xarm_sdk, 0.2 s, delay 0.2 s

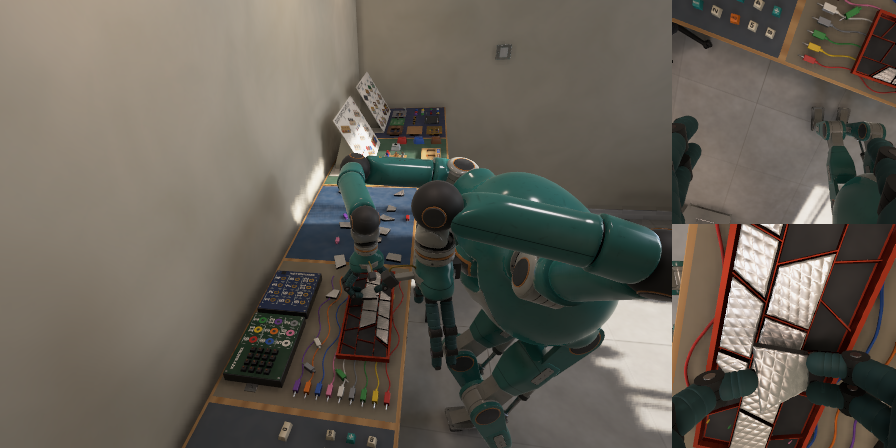R 430 34 50, 1 -1 -100, 100 9 1, 32, tips 0 -26 130, 12 23 130, -12 23 130. L 368 378 266, 0 0 -100, 0 -100 0, 126, tips 0 75 145, 12 -74 147, -12 -74 147. Base. Camera 535 865 786, -4 -85 -52, -99 9 -8
right.set_servo_cartesian([429.7, 34.4, 49.9, 179.6, 0.5, 94.9])
right.set_gripper_position(219)
right.move_thumb(0.0, -26.5, 129.6)
right.move_index(11.5, 23.1, 130.2)
right.move_middle(-11.5, 23.0, 130.4)
left.set_servo_cartesian([368.2, 377.9, 265.9, -179.9, 0.0, 0.0])
left.set_gripper_position(850)
left.move_thumb(0.0, 75.1, 145.4)
left.move_index(11.5, -74.1, 146.5)
left.move_middle(-11.5, -74.1, 146.5)
base.move(0.0, 0.0, 0.0)

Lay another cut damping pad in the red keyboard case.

right.set_servo_cartesian([453.6, 133.3, 34.7, 179.2, 0.0, 77.5])
right.set_gripper_position(118)
right.move_thumb(0.0, -23.4, 128.3)
right.move_index(11.5, 20.4, 129.2)
right.move_middle(-11.5, 20.2, 129.4)
left.set_servo_cartesian([368.2, 378.0, 265.7, -180.0, 0.0, 0.0])
